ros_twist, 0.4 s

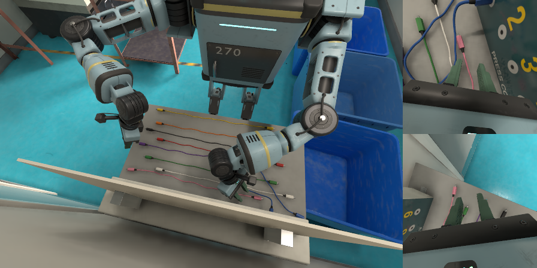R 467 -371 137, 25 -38 -89, -83 -56 1, 30. L 553 94 32, 26 51 -82, 89 -46 -1, 33. Base. Camera 675 -15 765, -42 -12 -90, -21 98 -3

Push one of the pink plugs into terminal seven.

right_twist: {linear: {x: 0.000, y: 0.000, z: 0.000}, angular: {x: 0.00, y: 0.00, z: 0.00}}
right_gripper: {position: 0.030}
left_twist: {linear: {x: 0.001, y: -0.007, z: -0.046}, angular: {x: 0.00, y: 0.00, z: 0.01}}
left_gripper: {position: 0.033}
cmd_vel: {linear: {x: 0.000, y: 0.000}, angular: {z: 0.000}}
